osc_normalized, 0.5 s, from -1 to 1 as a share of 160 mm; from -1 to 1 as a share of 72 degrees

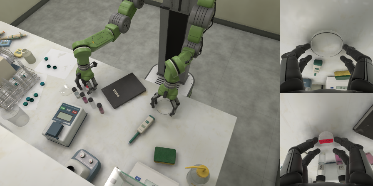R 685 -230 22, 26 -1 -97, 6 100 0, 39, tips 18 -28 147, 18 27 147, -18 26 147, -18 -26 147. L 603 203 23, 34 0 -94, 0 100 0, 85, tips 18 51 147, 18 -50 147, -18 -50 147, -18 49 147. Camera 1068 369 932, -45 -30 -84, -48 88 -5

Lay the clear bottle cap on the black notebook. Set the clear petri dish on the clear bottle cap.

[0.002, 0.000, 0.069, 0.000, 0.000, 0.000, 0.67, 0.000, 0.092, -0.020, 0.000, -0.106, -0.024, 0.000, -0.108, -0.024, 0.000, 0.108, -0.024, 0.000, 0.000, 0.071, 0.000, 0.000, 0.000, -0.05, 0.000, -0.073, -0.005, 0.000, 0.103, -0.006, 0.000, 0.102, -0.006, 0.000, -0.102, -0.006]
